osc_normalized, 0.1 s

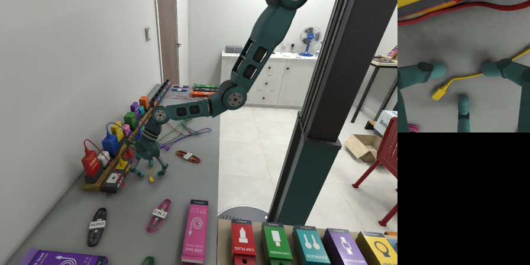R 468 220 6, 0 0 -100, -55 -84 0, 59, tips 0 -37 143, 32 18 144, -34 20 144. Base. Camera 107 762 580, 24 -81 -53, -96 -30 1

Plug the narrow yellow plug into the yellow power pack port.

[0.000, -0.003, 0.014, 0.000, 0.000, 0.000, 0.25, 0.000, 0.000, 0.000, 0.000, 0.000, 0.000, 0.000, 0.000, 0.000, 0.000, 0.000, 0.000]
